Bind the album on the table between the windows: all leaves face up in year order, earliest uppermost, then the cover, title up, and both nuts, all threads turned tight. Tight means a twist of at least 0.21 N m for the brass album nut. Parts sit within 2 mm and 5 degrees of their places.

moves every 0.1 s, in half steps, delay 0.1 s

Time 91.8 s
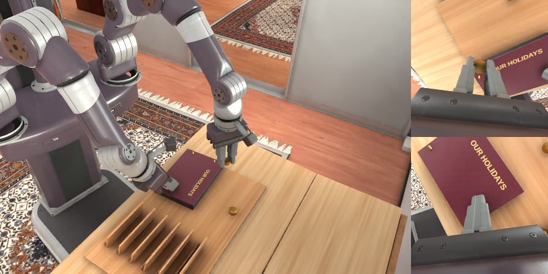C541 R480678405544582535562500421000e422572398 L514668419502600499410501456021e474568453

L462506553501472504500
L473504537502480502500
L485504518
hold
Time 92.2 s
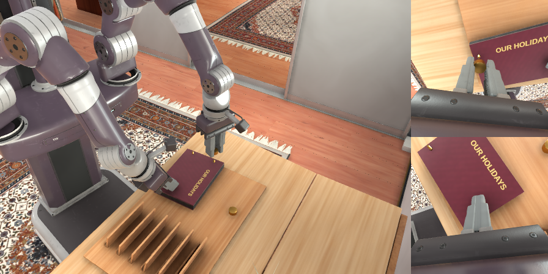C541 R480678405544582535562500421000e422572398 L507668428500600499420500440021e471563459

hold
hold
hold
L502516498500498500500
L505528497500496500500
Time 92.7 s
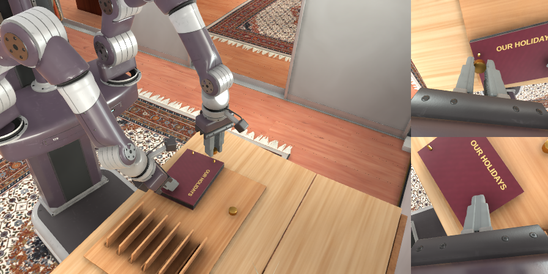C541 R480678405544582535562500421000e422572398 L507669428500600500420500440021e470563459

L504532499
L500528500
L498522500
L498516500
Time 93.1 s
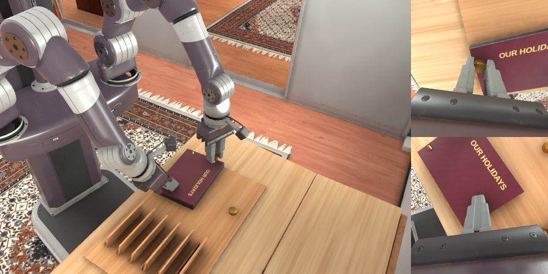C541 R480678405544582535562500421000e422572398 L508675428500600500421500439021e473567457

L500514500
L500512500
L498508500
hold
